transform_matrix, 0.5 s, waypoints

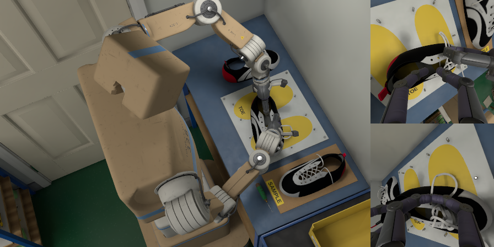R 459 10 63, 46 45 -76, -25 -76 -60, 0, tips 0 -8 130, 0 5 132. L 438 77 98, 0 -37 -93, -38 -86 34, 15, tips 0 16 146, 0 -15 146. Base. Camera 51 -580 1660, 5 43 -90, 92 -37 -12
right matrix: 0.850 -0.254 0.462 0.459 -0.473 -0.755 0.454 0.010 0.233 -0.604 -0.762 0.063; gripper: 0.000; thumb: 0.000 -0.008 0.130; index: 0.000 0.005 0.132
left matrix: 0.927 -0.376 0.003 0.438 -0.348 -0.862 -0.369 0.077 0.141 0.341 -0.929 0.098; gripper: 0.015; thumb: 0.000 0.016 0.146; index: 0.000 -0.015 0.146
base: 0.000 0.000 0.000

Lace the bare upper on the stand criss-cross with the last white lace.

right matrix: 0.850 -0.254 0.462 0.459 -0.473 -0.756 0.453 0.010 0.234 -0.603 -0.762 0.063; thumb: 0.000 -0.005 0.128; index: 0.000 -0.001 0.128
left matrix: 0.917 -0.396 -0.041 0.437 -0.372 -0.816 -0.443 0.071 0.142 0.421 -0.896 0.061; gripper: 0.016; thumb: 0.000 0.017 0.146; index: 0.000 -0.016 0.147
